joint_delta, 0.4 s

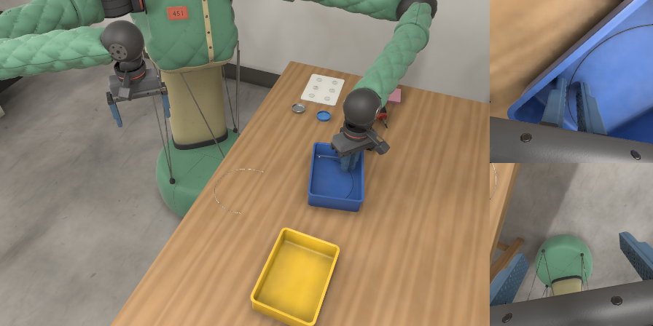R joints 94 55 -81 126 -81 99 -108, 606 -210 200, 0 0 -100, 0 -100 0, 110. L joints 84 55 -89 104 85 -86 59, 770 304 22, 0 0 -100, 15 -99 0, 14. Torso joints 554. Camera 1433 -160 841, -67 17 -72, 27 96 -3

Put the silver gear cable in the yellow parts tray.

R497489497496496497541494 L506501505502506491500499
